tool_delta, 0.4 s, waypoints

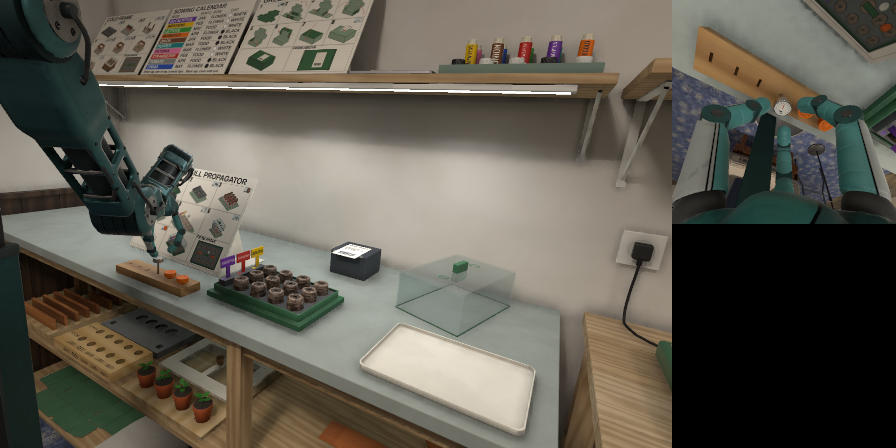R -435 331 947, 0 100 -1, 88 -1 -48, 37, tips 0 -27 152, 24 14 153, -23 13 152. Base. Camera 421, 2 24 97, 100 -7 0

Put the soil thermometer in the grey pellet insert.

R497498509501500500499t500500500i500499500m500500500 B500500500
